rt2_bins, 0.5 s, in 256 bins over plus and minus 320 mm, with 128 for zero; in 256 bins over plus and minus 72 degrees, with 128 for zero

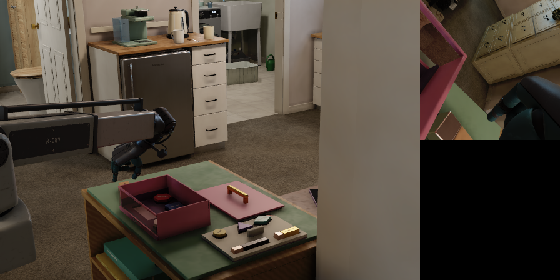R 645 361 880, 15 37 -92, -91 41 2, 25, tips 15 17 122, 15 78 123, 6 36 87, -8 31 78, -18 32 70. Base. Camera -325 -1131 1554, 64 71 -30, 74 -67 -3

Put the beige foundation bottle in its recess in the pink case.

0 132 132 115 128 128 127 194 128 129 128 128 128 128 128 128 128 128 128 128 128 128 128 128 128 128
